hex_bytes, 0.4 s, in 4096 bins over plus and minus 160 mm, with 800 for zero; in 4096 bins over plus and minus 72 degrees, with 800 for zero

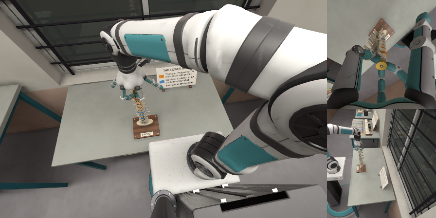R -115 475 333, 1 100 0, -5 0 -100, 19, tips 0 -17 132, 104 -34 137, 11 14 132, -10 14 132, -104 -34 136. Base. Camera 861, 0 88 48, 100 0 0

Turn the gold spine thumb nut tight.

80080280B7FA804CC1FA48008237EE7F180580D7E27E97F38107E37E686881D837800800800
